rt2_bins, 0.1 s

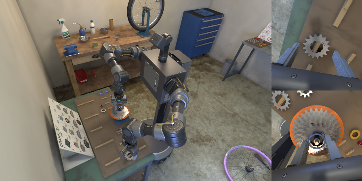R 415 56 989, 0 0 -100, 91 -42 0, 41. L 467 381 900, 0 0 -100, 29 -96 0, 80. Base. Camera 674 812 1905, -34 -65 -68, -91 42 4

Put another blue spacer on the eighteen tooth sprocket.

0 128 128 128 128 128 128 189 128 128 126 128 128 128 70 128 128 128
